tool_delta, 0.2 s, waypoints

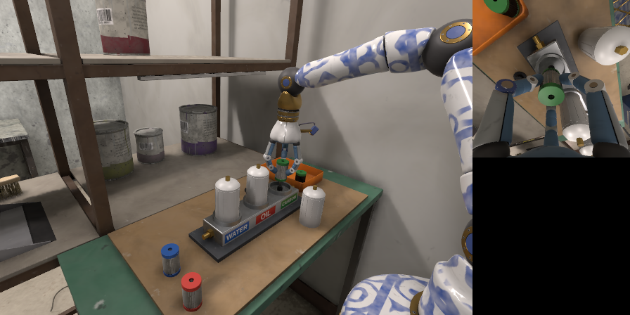R 146 318 689, -1 100 -1, -26 -1 -97, 29, tips 0 -23 146, 20 11 146, -19 11 146. Base. Camera 460, 1 38 92, 100 -3 0

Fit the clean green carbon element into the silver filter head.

R501500519500500501485t500511496i489492494m510493495
